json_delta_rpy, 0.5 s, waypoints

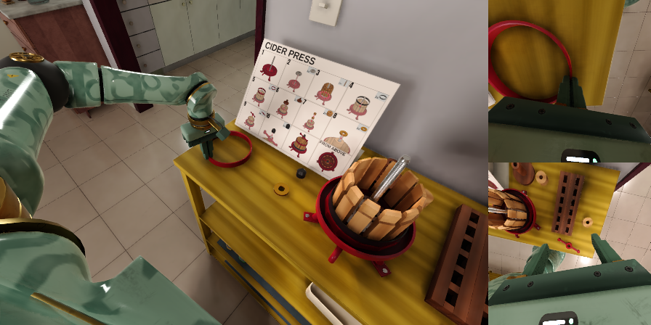R 443 -327 1132, 24 8 -97, 28 -96 -1, 80. L 485 401 823, -1 0 -100, -91 41 1, 4. Base. Camera 147 43 1330, 55 37 -75, 55 -83 0

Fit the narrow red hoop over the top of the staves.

{"right": {"position": {"x": -0.1, "y": -0.1, "z": 0.0}}, "left": {"position": {"x": -0.3, "y": -13.4, "z": 92.4}, "rotation": {"roll": -0.1, "pitch": -0.1, "yaw": -6.5}, "grip": 0.00}}
